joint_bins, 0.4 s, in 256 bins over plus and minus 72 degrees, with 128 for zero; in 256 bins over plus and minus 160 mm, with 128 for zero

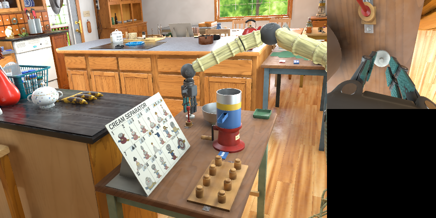R joints 110 34 46 73 -62 -66 -51, 907 -326 53, -1 0 -100, 98 -22 -1, 36. Torso joints 528. Base. Camera 206 1205 668, 47 -82 -34, -88 -48 -7

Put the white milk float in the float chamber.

128 128 128 128 128 129 128 82 128 128 128 128
